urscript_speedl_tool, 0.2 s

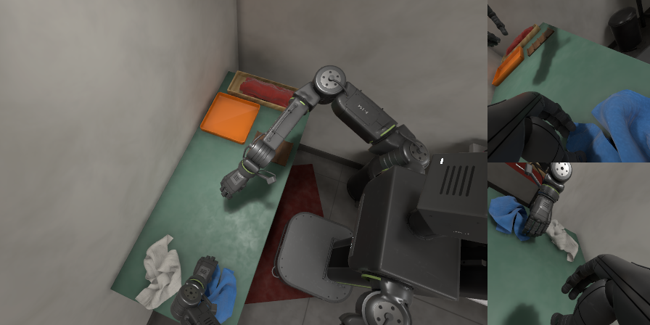R -36 831 237, -7 100 -5, -82 -9 -56, 26, tips 13 20 104, 18 59 105, 3 59 106, -10 59 102, -23 61 92. L -122 952 -20, -3 100 -6, -37 -7 -93, 26, tips 13 -20 104, 17 -58 105, 4 -59 106, -11 -59 102, -23 -61 92. Base. Camera 1783, 0 92 39, 100 1 0

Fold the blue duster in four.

speedl(in_tool([0.000, 0.000, 0.000, 0.00, 0.00, 0.00]), a=5) # right
rq_move(171) # right
set_thumb([0.000, 0.000, 0.000]) # right
set_index([0.000, 0.000, 0.000]) # right
set_middle([0.000, 0.000, 0.000]) # right
set_ring([0.000, 0.000, 0.000]) # right
set_little([0.000, 0.000, 0.000]) # right
speedl(in_tool([0.000, -0.001, 0.035, -0.02, 0.01, 0.00]), a=5) # left
rq_move(173) # left
set_thumb([0.000, 0.000, 0.000]) # left
set_index([0.000, 0.000, 0.000]) # left
set_middle([0.000, 0.000, 0.000]) # left
set_ring([0.000, 0.000, 0.000]) # left
set_little([0.000, 0.000, 0.000]) # left
set_base([0.000, 0.000, 0.00])
